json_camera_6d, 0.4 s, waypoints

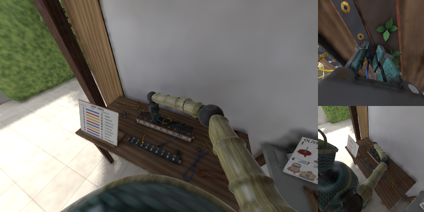R -33 121 988, 10 86 51, 88 -31 35, 24. Base. Head 23 42. Camera 858, 0 -75 -67
{"arm": {"position": [-0.033, 0.121, 0.988], "rotation": [-0.461, -0.411, 0.787, 0.882, -0.311, 0.354], "gripper": 0.024}, "base": [0.000, 0.000, 0.000], "head": [0.399, 0.727]}

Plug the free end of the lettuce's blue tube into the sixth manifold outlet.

{"arm": {"position": [-0.044, 0.038, 0.939], "rotation": [-0.470, -0.423, 0.775, 0.878, -0.316, 0.360], "gripper": 0.024}, "base": [0.000, 0.000, 0.000], "head": [0.399, 0.727]}
